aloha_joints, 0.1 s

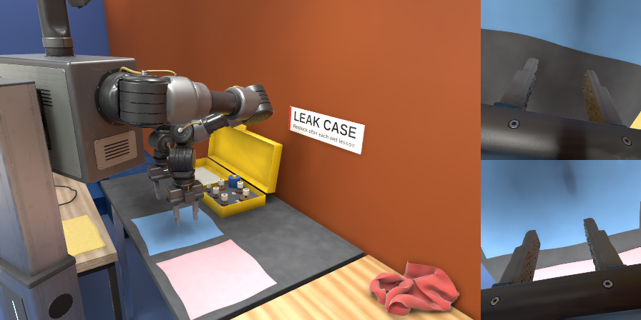R joints 84 14 -126 137 -68 -31 148, 289 -167 868, 2 0 -100, 88 -48 2, 50. L joints 84 -1 -114 105 -68 -13 77, 388 16 869, 2 -1 -100, -88 48 -2, 50. Torso joints 809. Base. Camera -450 -830 1427, 80 50 -34, 53 -85 1
[1.464, -0.015, -1.986, 1.841, -1.194, -0.230, 1.340, 0.46, 1.461, 0.236, -2.191, 2.385, -1.186, -0.547, 2.579, 0.46, 0.809, 0.000, 0.000, 0.000]

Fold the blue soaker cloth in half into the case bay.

[1.401, -0.085, -2.008, 1.788, -1.189, -0.255, 1.359, 0.46, 1.362, 0.295, -2.216, 2.385, -1.197, -0.642, 2.531, 0.46, 0.810, 0.000, 0.000, 0.000]
